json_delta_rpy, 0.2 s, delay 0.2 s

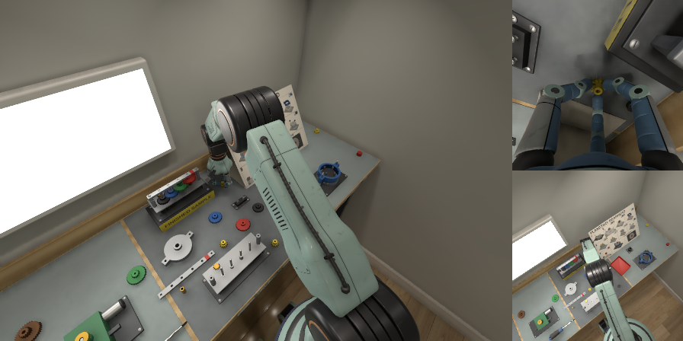R 561 -158 24, 1 -1 -100, 100 -1 1, 19, tips 0 -18 147, 15 9 147, -15 9 146. Base. Head -43 46. Camera 32 155 715, 50 -48 -72, -69 -73 0

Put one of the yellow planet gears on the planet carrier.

{"arm": {"grip": 0.00, "thumb": {"thumb_x": 0.0, "thumb_y": 2.6, "thumb_z": 0.2}, "index": {"index_x": -1.7, "index_y": -1.0, "index_z": 0.3}, "middle": {"middle_x": -1.0, "middle_y": -0.1, "middle_z": 0.3}}}
